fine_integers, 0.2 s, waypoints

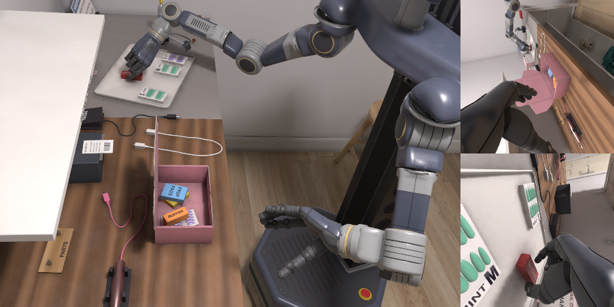R 591 -551 28, 59 -25 -77, 39 92 0, 24, tips 15 20 124, 15 73 125, 6 44 74, -10 40 66, -22 39 59. L 476 331 185, 83 -15 -53, 17 99 0, 96, tips 15 12 123, 21 -106 124, 4 -106 125, -13 -107 122, -28 -104 102. Base. Camera 802 763 904, -31 -66 -68, -94 34 10
59101,-55111,2782,4928,24029,-1776,2362,1493,1955,12415,1548,7262,12542,586,4372,7388,-1020,4006,6580,-2172,3920,5928,47650,33118,18454,1831,21270,-1047,9600,1503,1198,12309,2111,-10565,12424,397,-10619,12530,-1255,-10691,12154,-2815,-10437,10222,0,0,0

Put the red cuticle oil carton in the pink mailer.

59103,-55111,1888,4922,24029,-1780,2561,1495,1816,12433,1533,7492,12543,555,4378,7431,-970,3998,6664,-2090,3923,6015,47647,33124,18452,1834,21272,-1043,9600,1501,1195,12310,2112,-10562,12425,397,-10616,12531,-1257,-10691,12154,-2816,-10435,10223,-2,17,-2
